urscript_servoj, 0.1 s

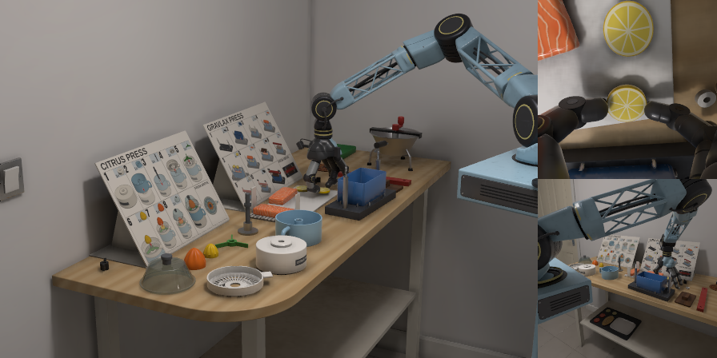R joints 32 69 56 89 116 -59 -51, 798 26 26, -1 0 -100, 7 -100 0, 40, tips 0 -34 158, 30 109 168, 0 30 160, -30 109 168. Torso joints 585. Base. Camera -858 1964 813, 67 -68 -28, -71 -70 0
servoj([0.5644, 1.1959, 0.9772, 1.5603, 2.0278, -1.0324, -0.8944])
rq_move(188)
set_thumb([0.000, -0.034, 0.158])
set_index([0.030, 0.109, 0.168])
set_middle([0.000, 0.030, 0.160])
set_ring([-0.030, 0.109, 0.168])
set_torso([0.585])
set_base([0.000, 0.000, 0.0000])

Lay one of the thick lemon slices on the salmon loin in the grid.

servoj([0.5584, 1.1747, 0.9926, 1.5696, 2.0421, -1.0476, -0.8831])
rq_move(213)
set_thumb([0.000, -0.030, 0.157])
set_index([0.030, 0.104, 0.172])
set_middle([0.000, 0.025, 0.159])
set_ring([-0.030, 0.104, 0.172])
